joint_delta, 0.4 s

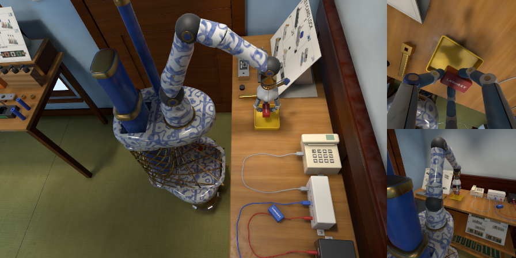R joints -13 17 -16 112 6 51 85, 468 -6 92, 0 0 -100, -3 -100 0, 33, tips 0 -24 146, 21 12 146, -22 12 146. Torso joints 465. Base. Camera 362 -739 1097, -18 52 -84, 98 8 -16

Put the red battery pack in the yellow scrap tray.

R504517501513505470493485t500509496i485493493m515493493 B500500500
